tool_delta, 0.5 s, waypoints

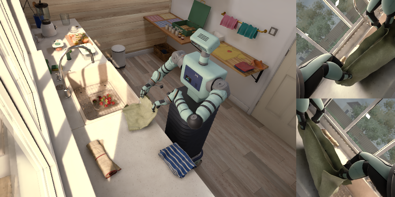R 14 1032 1161, -29 93 -24, -71 -38 -59, 0, tips 13 32 105, 19 41 105, 7 41 106. L 101 1032 1012, -35 93 -12, 87 37 31, 0, tips 12 -33 105, 17 -42 105, 5 -40 105. Base. Camera 2063, 4 67 74, 100 -6 0

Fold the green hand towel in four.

R532504502t502525489i497486493m498491495 L469506498500500500500t503476489i499515493m500506497 B500500500
